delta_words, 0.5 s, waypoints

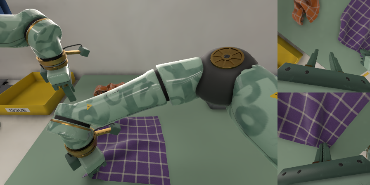R -134 417 188, 1 100 2, 69 1 -73, 2. L -234 271 368, -1 98 18, 41 17 -90, 36. Base. Head 0 36. Camera 1298, 0 59 81, 100 0 0

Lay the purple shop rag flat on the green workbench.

R left 2 down 5 near 2 tipaway 0 close 2 L left 1 away 1 tipaway 0 B500500500
